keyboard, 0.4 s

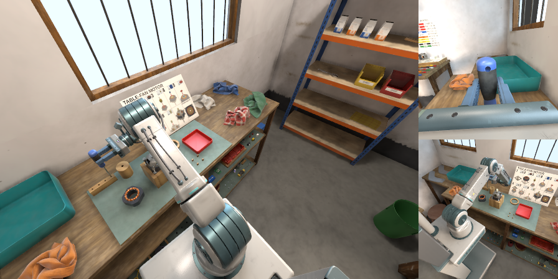R -479 593 441, -68 7 -73, -74 0 68, 33. Base. Camera 781, 0 73 68, 100 0 0

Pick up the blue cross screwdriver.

> f18 x10
